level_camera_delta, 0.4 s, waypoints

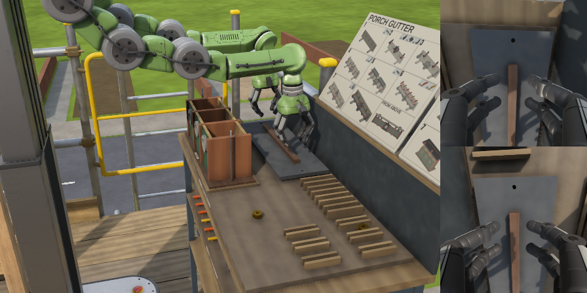R 215 572 1251, 7 100 2, -97 8 -24, 35, tips 19 -25 146, 18 26 147, -18 26 147, -18 -25 147. L 155 571 1501, 7 100 2, 97 -7 23, 35, tips 18 26 146, 18 -25 146, -18 -26 147, -18 25 146. Base. Camera 685, -1 43 90, 100 2 0

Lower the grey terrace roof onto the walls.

R503552500499500501501t500500500i500500500m500500500r500500500 L502552501500500500499i500500500m500500500r500500500 B500500500
